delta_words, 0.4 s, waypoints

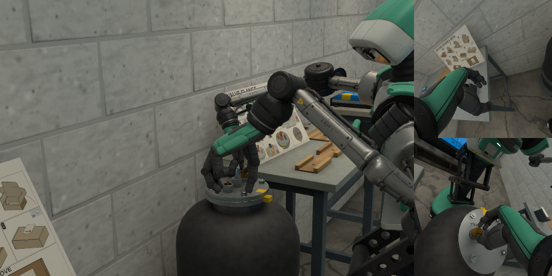R 108 496 1486, 0 100 -1, 52 -1 -86, 17, tips 15 31 124, 24 62 125, 6 63 125, -10 40 59, -22 41 53. L 42 336 897, 1 100 0, 98 -1 -21, 44, tips 15 -17 125, 24 -76 125, 6 -77 125, -10 -40 66, -22 -39 60. Base. Camera 567, -1 26 97, 100 3 0

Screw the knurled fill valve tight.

R away 1 ccw 51 open 1t500499500i500501500m500500500r500501503l500499504 L right 1 down 1 tipaway 0 close 1t500500500r500500500l500500499 B500500500
